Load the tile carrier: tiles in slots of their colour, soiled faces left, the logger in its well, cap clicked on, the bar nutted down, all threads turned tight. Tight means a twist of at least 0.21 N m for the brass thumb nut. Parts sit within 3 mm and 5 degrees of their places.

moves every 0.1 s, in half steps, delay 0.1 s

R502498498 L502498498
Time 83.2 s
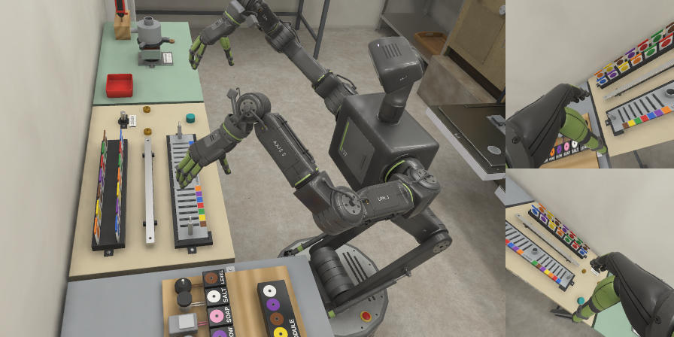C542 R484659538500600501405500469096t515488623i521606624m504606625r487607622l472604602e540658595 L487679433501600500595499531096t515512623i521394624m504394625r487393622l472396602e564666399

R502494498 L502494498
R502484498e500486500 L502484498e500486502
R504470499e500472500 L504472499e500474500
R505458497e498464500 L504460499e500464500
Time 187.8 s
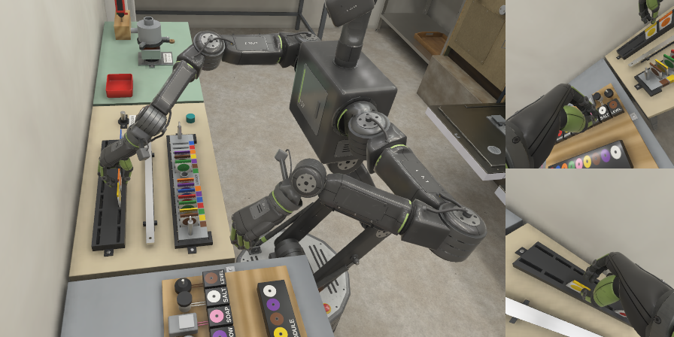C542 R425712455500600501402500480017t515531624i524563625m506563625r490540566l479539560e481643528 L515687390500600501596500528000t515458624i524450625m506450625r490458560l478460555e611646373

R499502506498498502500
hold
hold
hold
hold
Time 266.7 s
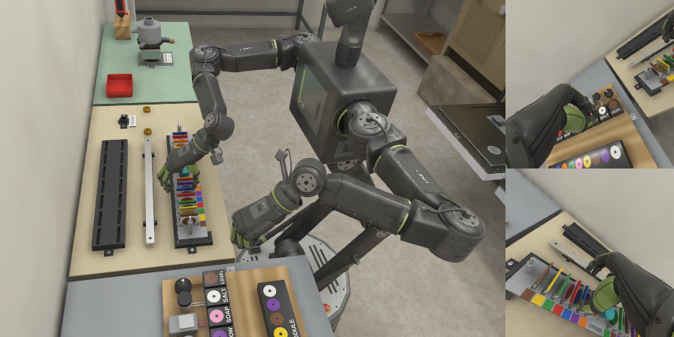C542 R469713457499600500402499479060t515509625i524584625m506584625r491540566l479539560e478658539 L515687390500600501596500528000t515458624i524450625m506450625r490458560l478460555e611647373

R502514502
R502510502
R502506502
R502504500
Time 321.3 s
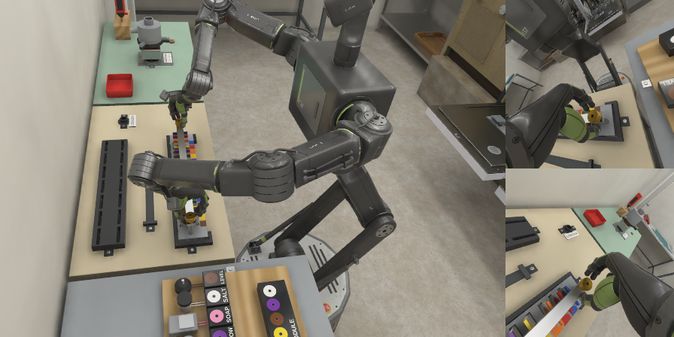C542 R457712534500600500435500576035t515522625i524572625m506571625r490540566l478539560e483631581 L478712429500600501424500435035t515478624i523429625m506428625r490460566l479461560e524644400

R504496501500390502500e550536606 L504496499500390502500e576500425
R502496502500390502500 L504496499500392502500
R502498502500394500500 L504498501502394502500
R502498502500398500500 L504498501502398502500
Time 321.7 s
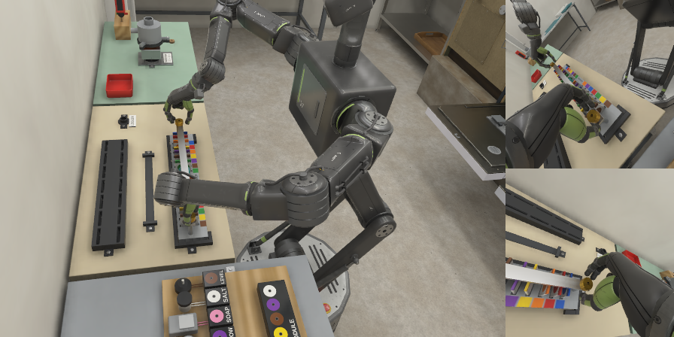C542 R457712534500600501400500503035t515522625i524572625m506571625r490540566l478539560e494635602 L478712429500600500498500400035t515478624i523429625m506428625r490460566l479461560e540643385

R500498500500412502500 L504498501502414502500
R498498502498434502500e539530538 L502498500502434502500e533462488
R497498504498458502500 L502498500500456500500
R497498504500476502500e512518511 L502498500500476500500
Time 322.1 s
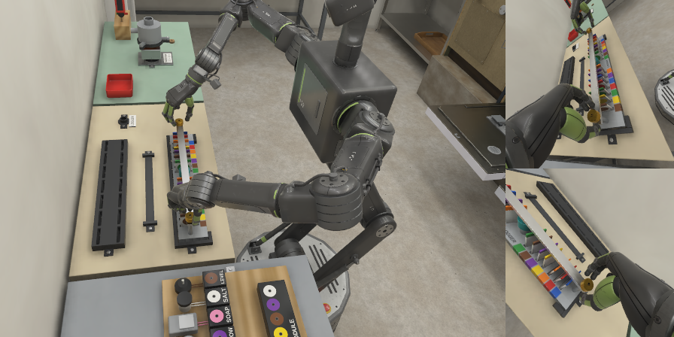C542 R458712534500600501416500446035t515522625i524572625m506571625r490540566l478539560e505640615 L479712429500600501554501416035t515478624i523429625m506428625r490460566l479461560e552637378

R500498500500490500500 L504500503500490500500
hold
L502496500
R502498500500500500500
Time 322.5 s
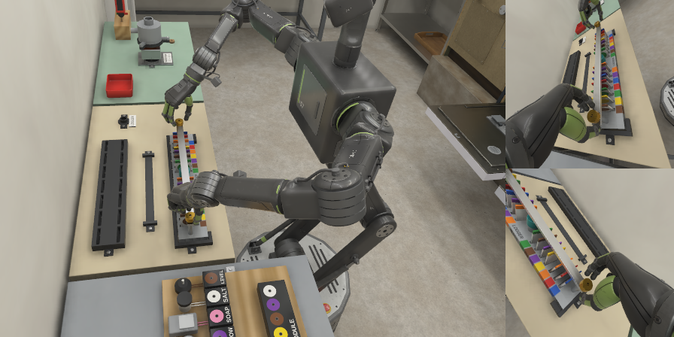C542 R457712534499600500420500440035t515522625i524572625m506571625r490540566l478539560e507643617 L479712429500600501561500420035t515478624i523429625m506428625r490460566l479461560e553634379

hold
Rt500504499i500498500m500499500 Lt500497500i500502500m500502500
R502498500500502500500t500506499i500496500m500496500 L502498498500502500500t500495500i500504500m500505500
R502498500500504500500t500505500i500496500 L502498498500504500500t500495500i500504500
R502498498500504500500t500503500i500496500m500496500 L502498500500504500500t500495500i500505500m500505500
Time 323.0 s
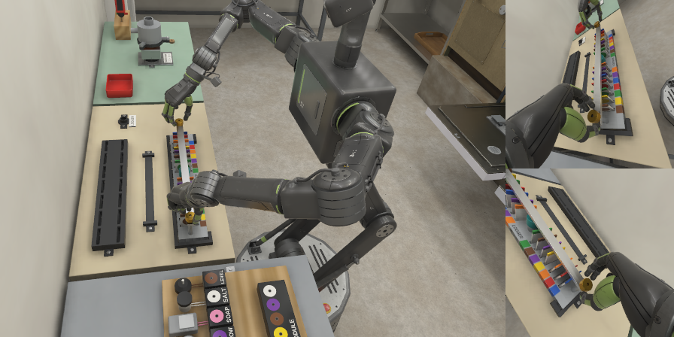C542 R457712534499600500420500440030t515525624i524570625m506570625r490540566l478539560e507642617 L479712429500600500560500420031t515476624i523431625m506430625r490460566l479461560e553634379

R502498498500504500500t500499500i500499500m501500500 L502500500500504500500t500495499i500502500m500502500
R502498500500504500500t501509498i500495499m500496499r500500499l501501499 L502500498500504500500t501485496i499507498m500507498r500500498l500500498
R502498500500504500500t502520494i499491498m500491497r500500497l501500497 L502498498500506500500t501479493i499510497m500509496r500500497
R502498498500516500500t503528490i498487496m499487495l501500497 L502498500500516500500t501483495i499509498m500508497r500500497l501500497
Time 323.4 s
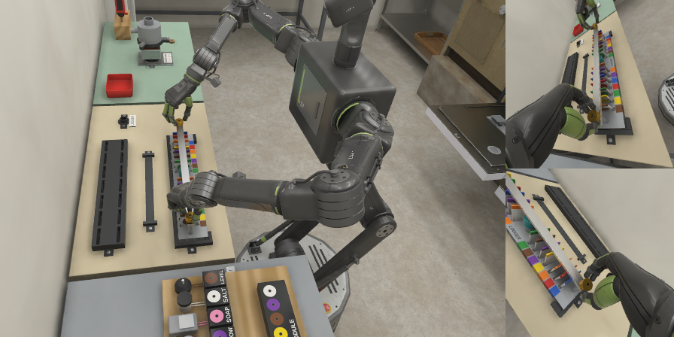C542 R457712534500600500418500443024t515528624i524566625m506567625r490540566l479539559e507643616 L479712429500600500557500418022t516471624i524434625m506435625r490460565l479461559e553635378

R502498498500530500500t503524491r500500497l501500497 L502498500500528500500m499508497r500500497
R502498498500548500500t503522493m500489496r500500497l501500497 L502498500500548500500t501485496r500500497l501499498
R502498500500566500500t503519494i499490497 L502498500500566500500t501487497i499507498m500506498r500500497l500500498
R502498500500586500500t503517495i499491498m500491497r500500497l500500498 L502498500500586500500t500489497i499506498m500505498r500500497l500500498
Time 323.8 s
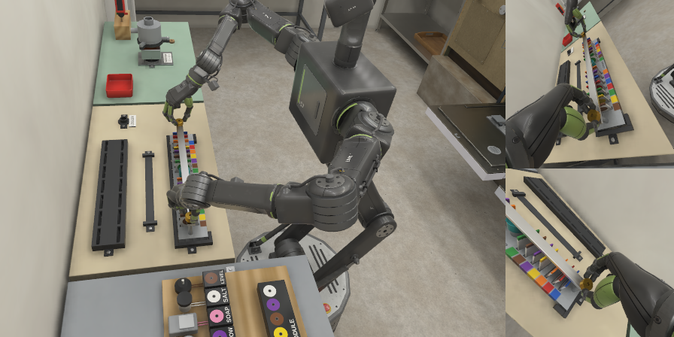C542 R457712534500600500407500463020t514530624i523565625m506566624r490540562l479539556e504643614 L479712429500600500538500407020t516470624i524435625m506435625r490460561l479460556e550639379

R502498500500602500500t502514496i499493498m500493498l500500498 L502498500500600502500t500491498i499505499m500504499l500500498
R502498500500608500500t502512496i499494498m500494498r500501497l500501498e426490408 L504500501500608502500t499493498i499504499m500503499r500499497l500499498
R502498500500610498500t502510498i499495499m500495499 L504500501498612500500t499494498l500499498
R502500500500612498500t502509498i499496499r500501498l500501499 L504500501498612500500t499495499i500504499
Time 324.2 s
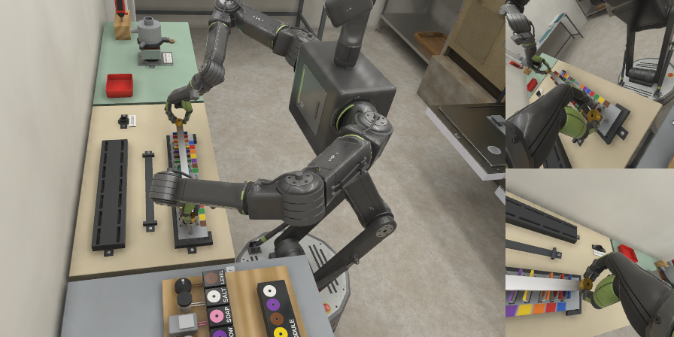C542 R457712534499600500406500534021t514530624i524565625m507566625r490540559l479539553e491642599 L478712429499600501467501406021t516471624i523434625m506435625r490460558l479460553e536644388

R504500501500612498500r500501498l500501499e458488412 L504498501498610500500r499498499l500499499
R504500501500612498500t503508498e468462412 L504498501498612500500t500492498
R504498503502612498500r499501499l500501499e478466424 L504498501498612500500
R504498501500612500500t501507498m500496498r499501499e485484442 L504498501498612502500
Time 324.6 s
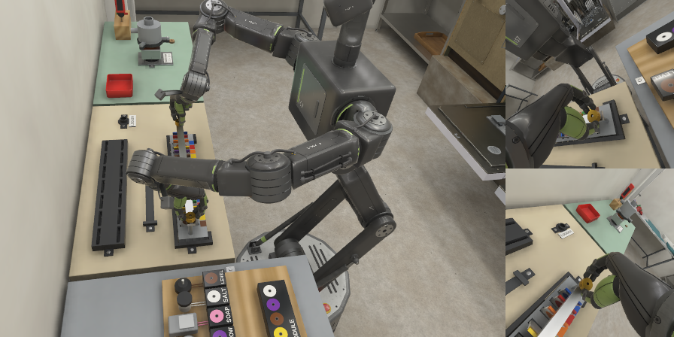C542 R457712534500600500463500593021t515529624i524565625m507566625r490542556l479541551e481638580 L478712429500600501407500463022t516472624i524435625m506436625r490458556l478459552e522645402

R504500501500610500500i499496499e489500461 L504498501498610502500t499493498e482466537
R504498501500610500500t500509498r500501500 L504498501498610502500e488454530
R504498501498610500500t501511498i499495499m499495499 L504498501498612500500
R502498500498610500500t501513496i499494498m499494498 L504498501498612500500t499492498i499504499l500500499
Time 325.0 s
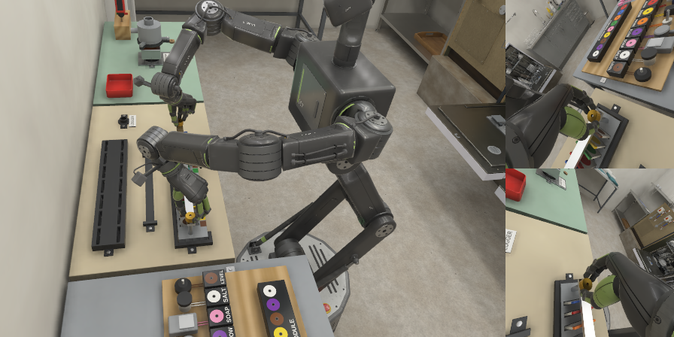C542 R457712534499600500545500589022t515529624i524565625m507566625r490542556l478541551e479637572 L478712429499600501410499545021t516471624i524435625m506435625r490458556l478458552e518638410

R502498500498610500500t502512497 L504498499500610500500t499491498i499505499m500504499r500499499
R504498501500610500500i499494499m500494498e509516536 L504498499500608500500
R504498501500610500500t502511497 L504498499500610500500
R504498501500610500500i499495499m500495499 L502498498500610500500i499504499m500503499
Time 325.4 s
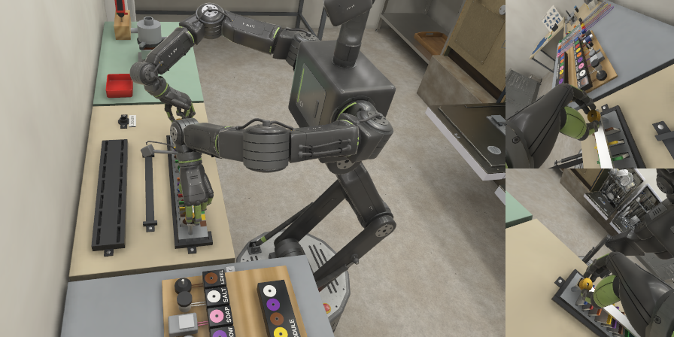C542 R457712534499600500597501526021t514529624i524565625m506565625r490543556l478541551e480642578 L479713429500600501474499597021t516471624i524435625m506436625r490457556l478458551e521631407

R504498501498610500500t502509498 L502498498500610500500t498492498
R502498498498610500500t502508498i499496499m500496499 L502498498500610502500t498493498m500502499
R502498498500610500500t502507499i499497499 L504498499500610502500t499494499i500504499r500500501l501500501e569510428
R502498498500610502500m500497499 L502498498500608500500e581532418
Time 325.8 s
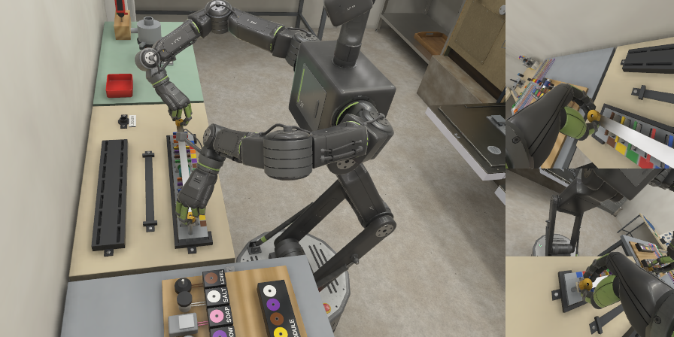C542 R457712534500600500583500445021t514529624i524564625m506565625r490543556l478541551e487643593 L479713429500600501556499583021t515471624i523435625m506435625r490457556l478458551e532627396

R502498500500610502500t502506499i499497499r500500501l500500501 L503498496500608500500
R502498500498600500500t501505499m500498499 L503498496500600502500t499495499i499504499r500501501e581532441
R502498498498586500500i499498500r500499502l501499502 L502498498502586502500t499496499l500501501e568540454
R502498498498568500500r500499502l501499502 L499498496502568500500m501502499
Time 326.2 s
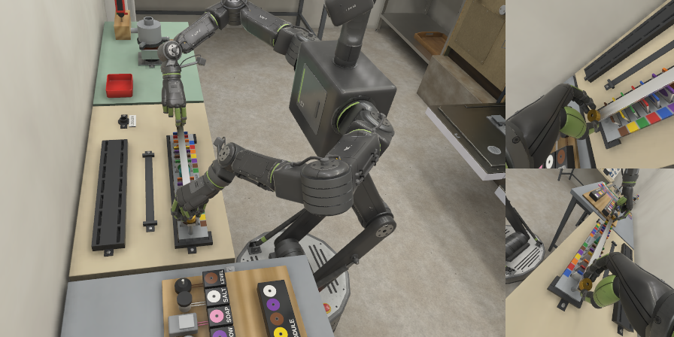C542 R457712534500600501517501402022t515529624i524565625m506566625r490543557l478541552e499642610 L479713429501600500599499517022t515471624i524434626m506434625r490457557l478458552e550633380

R502498498498550502500 L499498496502548500500t499497499r500500501l500501501e525510487
R502498498498528500500t502505499r500500501e514504513 L498498498500528502500i500503499l501500501
R502498498500510500500t502504499r500500501l500500501 Lt499495499m500503500r500500501
Rm500499500 Lt500493498i500503499
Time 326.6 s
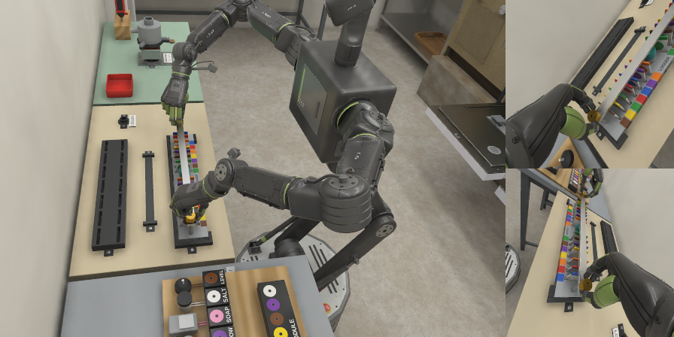C542 R457712534499600500479499402022t514528624i523565626m506566625r490542559l479540553e505642615 L479713429500600500598500478022t515472624i524435625m507435625r490458558l478460553e556636377

Rr500499501l500500501 Lt500491498i499503499m500503499r500500499l500500499
Lt500492498m500502499
Rt501502500i500499500 L502496498t500497500i500501500m500501500
R500496500t500499500i500501500m500500499r500501499 Lt500501500i501500500m500499500r500500501l500500501
R502496500500498500500t500497500i500503500m500503500l500500499 L502496498500498500500t500503500i500498500m500497500
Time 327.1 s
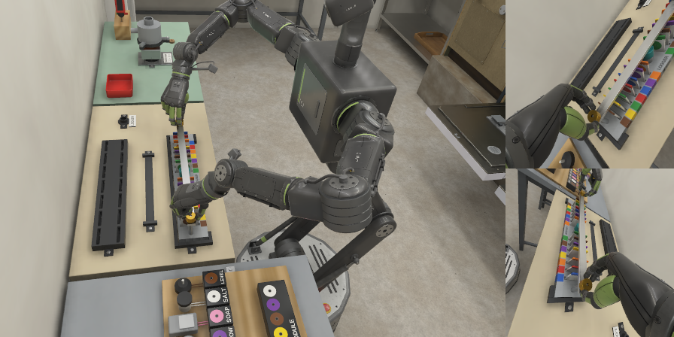C542 R457712534499600500478500402023t514528624i523565626m506566625r490541560l478540555e505642615 L479712429500600500597500478022t515472624i524435625m507435625r490458558l478459552e557636377

R502496500500494500500t500495500i500505500m500505500 L502496498500492500500t499505500i500495500m500495500
R502496500500478500500t500495500i500506500m500506500r500500502l500500501 L502496500502476500500t499505500i499494500m500494500r500500502l500500502
R502496498500456500500m500503500r500498503l501499504 L504498501500458498500r500502503
R502500500502432500500r500498504 L502500500500432498500i500498500r500502504
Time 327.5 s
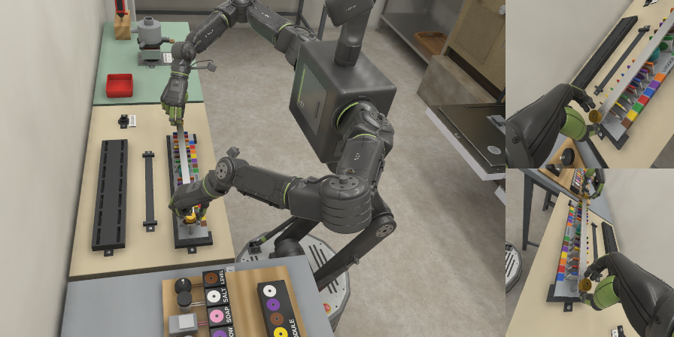C542 R457712534499600500486500401032t514523625i524570626m506571625r490542560l478540554e504642614 L479712429500600500599500486032t515477625i524430625m507430625r490458559l478459554e556636377

R502500500502410500500t501500500r500499503l501499503 L502500502500410500500r500502503l500500502
R502498498500396500500r500500502l500500502 L502500502500396500500r500501503
R500498498500390500500r500500502 L502498502500390500500r500500502e411500558
R502500498500390502500r500500502l500500501 L502498500500390500500r500500502l500500502
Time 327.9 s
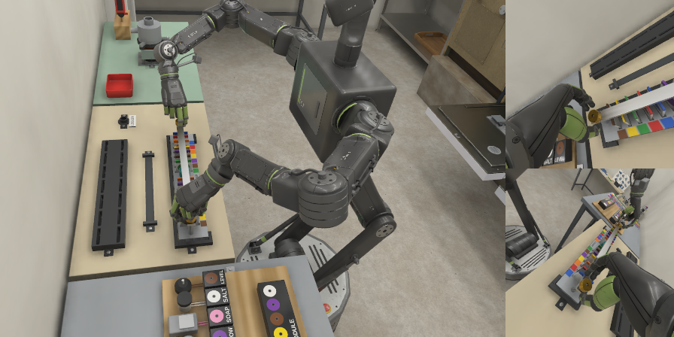C542 R457712534500600500548500412035t515522624i524572626m506572625r490540564l479539558e494645605 L479712429501600501588499548035t515478625i524428625m507428625r490461564l478459556e545639382

R502498498500388502500 L502498500500390500500r500499502l501501503
R504498501502388500500 L504500501500388498500e429512570
R504498501504390501500e463490417 L504500501500388498500e439482574
R502498500504390503500 L504500501500388498500e449472572
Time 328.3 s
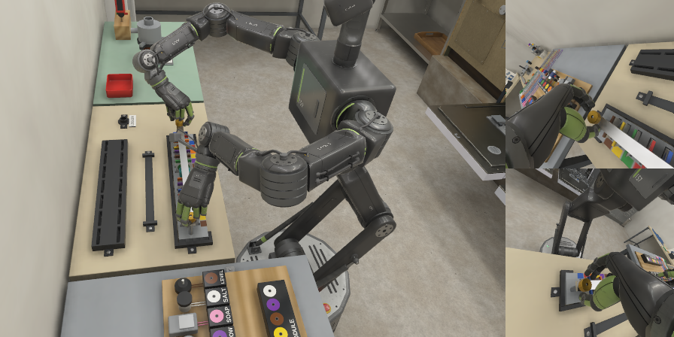C542 R457712534500600499597500478035t515522624i524572626m506572625r490540566l479539559e483645587 L479712429500600501523499597036t515478625i524428625m507428625r490460566l479460559e528640396

R502496500502388502500 L502496500500388498500e459484561
R502498498502388502500e487476451 L502498500500390498500e470496549
R502498498502390502500e493468462 L502498500500390500500
R504498499502390500500 L502498500500390500500
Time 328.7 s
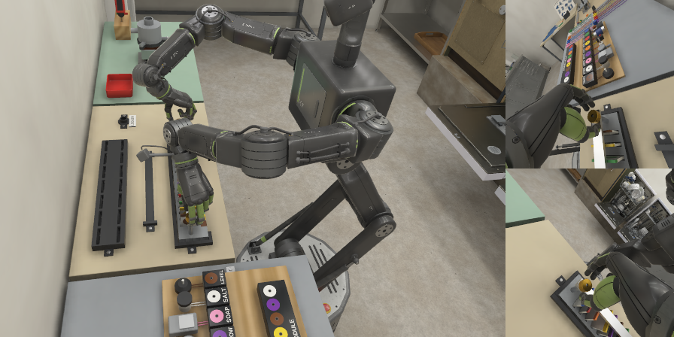C542 R457712534500600499581501558035t515522624i524572626m506572625r490540566l479539559e479641575 L479712429501600501441500581036t515478625i524428625m507428625r490460566l479460559e519636409

R504496499502390500500e502472490 L504498499502390500500
R502498498502390500500 L504498499502390500500
R502498498500390500500 L502498498500390500500
R504498501500390500500 L502500498500390500500e521512465
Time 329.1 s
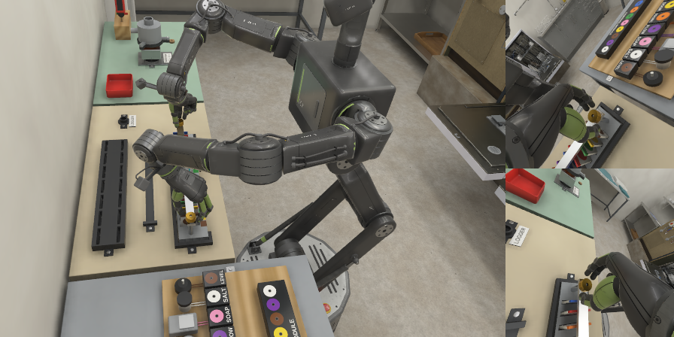C542 R457712534500600500510500599035t515522624i524572626m506572625r490540566l479539559e480635573 L479712430500600501400500510036t515478625i524428625m507428625r490460566l479460559e519642408

R504498501500390500500 L502498498500392500500
R504498501500390500500 L502498498500390500500
R502498500500390502500e535506580 L504498499500390502500
R502496498500390502500e546528599 L504498499502390502500
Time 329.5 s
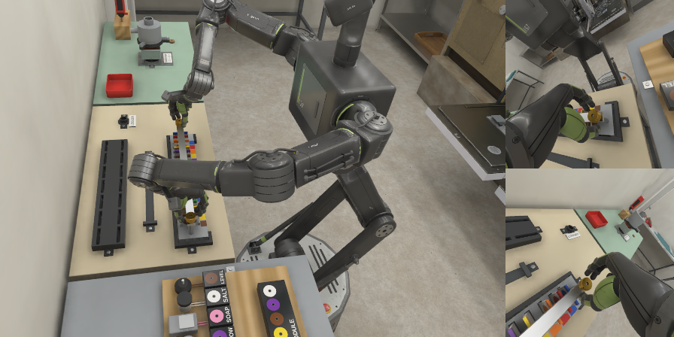C542 R457712534500600500432500573035t515522624i524572626m506572625r490540566l479539559e484631584 L478712429500600500427500432036t515478625i524428625m507428625r490460566l479460559e526644398

R502496500500390502500 L504496499502390502500e579498430
R501498504500394502500 L504496499500392500500
R502498502500398500500 L504498501500396500500
R500498502500408502500e561528565 L502498500502410502500
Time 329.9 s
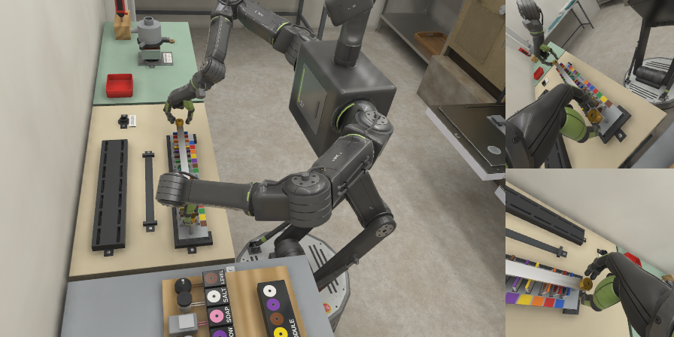C542 R458712534500600501400500499035t515522624i524572626m506572625r490540566l479539559e496636605 L479712429501600500502500400036t515478625i524428625m507428625r490460566l479460559e543642383

R498498502498426502500e547536550 L502498500502428502500
R497498504498450500500 L504498501500448502500
R495498503500472500500 L502498502500470502500
R498498500500486502500 L502500500500488500500
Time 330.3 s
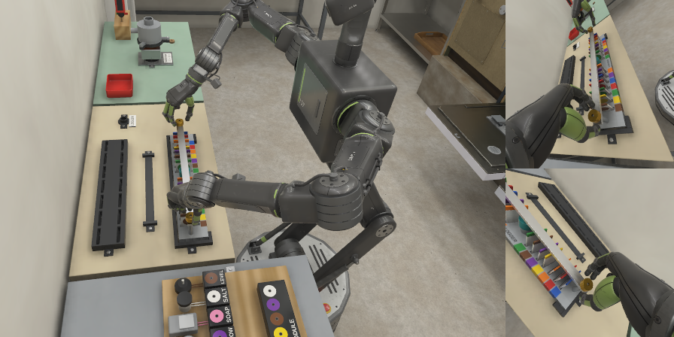C542 R458712534500600500416500445035t515522624i524572626m506572625r490540566l479539559e506641616 L479712429500600500555500417036t515478625i524428625m507428625r490460566l479460559e553636378

hold
R504498501
hold
hold
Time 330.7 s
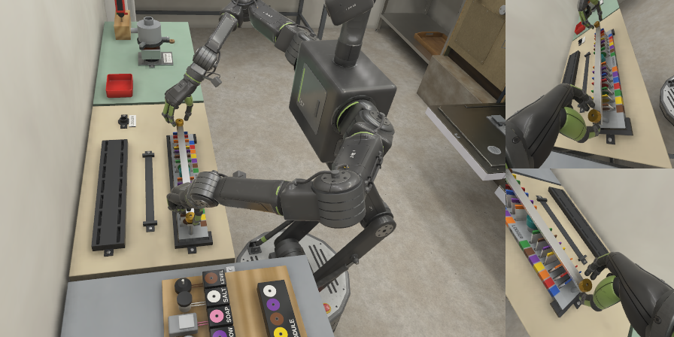C542 R457712534499600500420499440035t515522624i524572626m506572625r490540566l479539559e507641617 L479712429500600500560500420036t515478625i524428625m507428625r490460566l479460559e553635378

hold
R502498500500502500500t500505500i500494500m500496500 Lt500494500i500505500m500505500
R502498500500504500500m500495500 L504498501500502500500
R502498500500504500500t500505500i500494500m500495500 L504498501500504500500t500494500i500505500m500505500
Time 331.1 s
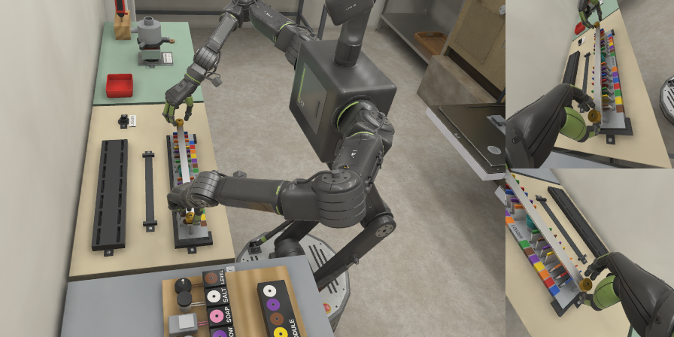C542 R457712534499600500419499441030t515524625i524569626m506569625r490540566l479539559e507642617 L479712429500600500560500420030t515476625i524431625m507431625r490460566l479460559e553635378

R502498500500504500500t500503499i500497499m500499499 L504498501500506500500t500496499i500502499
R502498500500506500500t501511497i499493498m500496498r500500498l500500498 L502500500500506500500t501488497i499506499m499506498r500500498l500500499
R502498500500508500500t501514496i499492498m500494498r500500497l501500497 L502500500500506500500t502480494i499509498m499509497r500500497l500500497
R502498500500518500500r500500497 L502498500500518500500i499509498m499509496r500500497l501500497
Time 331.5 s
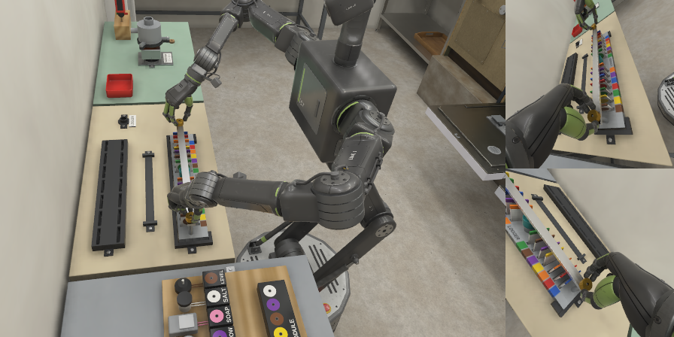C542 R457712534499600500417499444022t515529624i524565625m506566624r490540565l478539558e507642617 L479712429500600500556500417022t515471624i524435625m506434625r490460565l479460559e553635378

R502498500500534500500i499492498r500500497l501501497 L502498500500536500500i499509498m500509497r500500497
R502498498500554498500i499493498r500500497 L502498500500554500500t501485496i499508498m500508498r500500497l501499498
R502498498500572498500t501510497r500500497l500500498 L502498500500572500500t501487496i499507498m500506498r500500497l500500498
R502498500500590500500t502509497i499494498m500496498r500500497l500500498 L502500500500590500500t500489497i499505498m500505498r500500497l500500498
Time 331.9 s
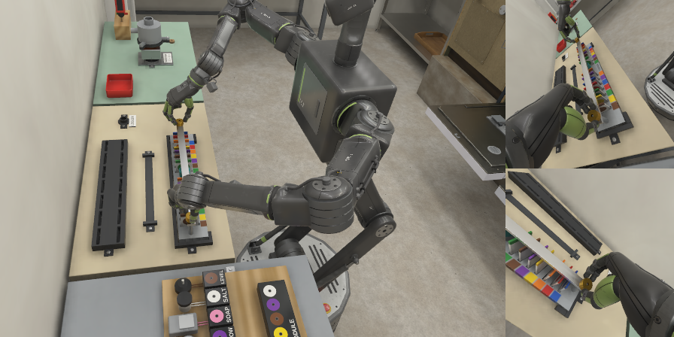C542 R457712534500600500404500473021t515530624i524565625m506566625r490540561l479540555e503642614 L479712429500600500527500404021t515470624i524435625m506435625r490460561l479460555e550640379

R502498500500604500500t502510497l500500498 L502500500500604500500t500492498i499504499m500504499r500500497l500500498
R502498500500610500500t502511497i499493498m500495498r500501497l500501498e429494406 L504498501500610500500t500494498i499503499m501503499l500499498
R502498500500612498500t502515496i498492498m500494498l500501498 L504498503498610500500r500499498l500499498e421506572
R502498502500612498500t502516495i498491497m499493498 L504500503498612502500t500494499m500503499
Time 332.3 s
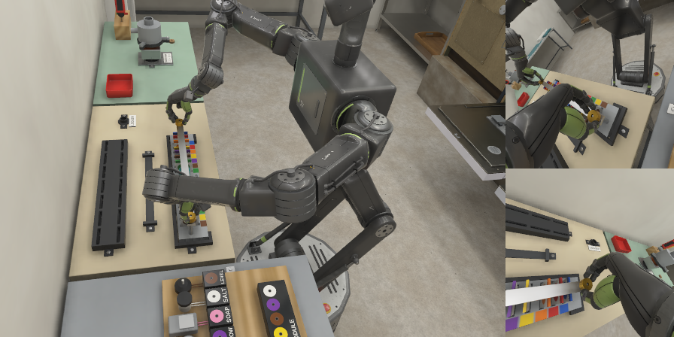C542 R457712534499600500413500549021t515529623i524565625m506566624r490540558l479540552e490641598 L479712429500600501451501413022t515472624i524435625m506435625r490460558l479459553e534645389

R504498501500612498500t502517495i498490497m499492498r499501499l500501499e461478409 L504498501498612502500t500491498r499498499
R504498503500612498500m500493498e472464417 L504498501498612500500t500488497i499504499m500504498
R504498503502612500500e481476433 L504498501498612500500r499499499l500499499
R504498503500610500500t501516496i499491498m500494498r500502499e486488446 L504498501498610502500r500499499
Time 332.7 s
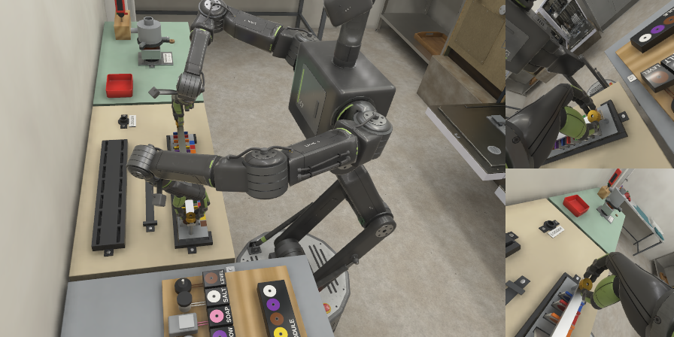C542 R457712534500600500479500598020t515529624i524564625m506565624r490541556l478542551e481638579 L479712429500600502402500479022t515472624i523435625m506435625r490458557l478459552e522645403

R504498503500610500500t501515496i499492498m500495498e490498466 L504498503498612502500t499488497m500504499e482462537
R504498501498612500500t501514496i499493498 L504498501496612501500
R504498501498610500500t502512497i499494498m500496499 L504498501498612502500e500460512
R504498501498610500500t502510497m500497499 L504498501498612502500
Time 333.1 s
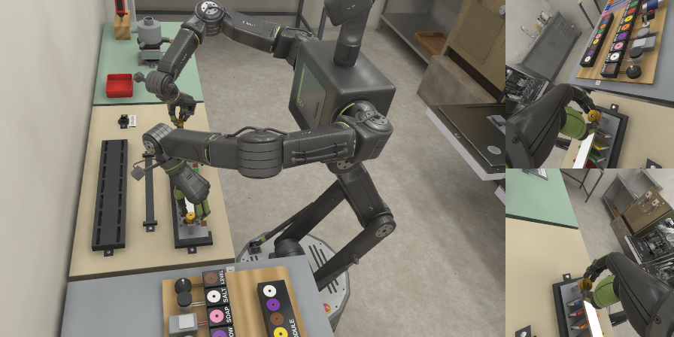C542 R457712534499600500560500580020t515529624i524564625m506565624r490543556l478542551e479637572 L479713430500600501419500559021t515471624i523435625m507435625r490457556l478458551e518638410

R504498501498610500500t501509498i499495499e505518527 L504498499498612502500
R502498500500610500500 L504498499500612502500t498490497i500506499
R502498500500610500500 L504498499500612502500e532482460
R504498501498610500500t502508498i499496499m500498499 L502498498500612502500t499491498i499505499
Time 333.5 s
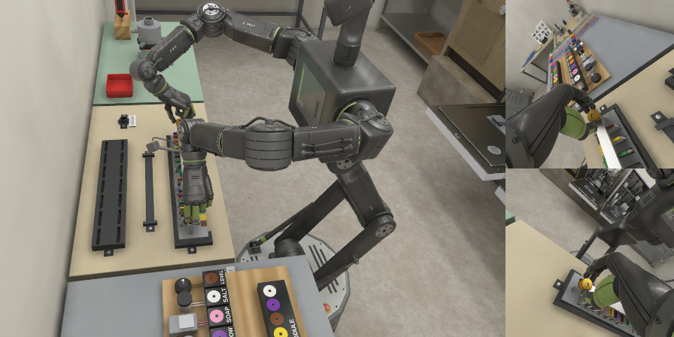C542 R457712534499600500600501509021t515529624i524565625m506565624r490543556l478542551e480641578 L479713430501600501490499600021t515471624i524435625m506434625r490457556l478458551e522630407

R504498501498610500500i499495499m500497499 L502498498500612500500t499492498i499504499
R502498500500610500500 L504498499500612500500t500493498m500504498
R502498500500610500500 L504498499502612500500i500503499m500503499e576514423
R502498500500610502500 L504498499502610502500t500494498e588530417
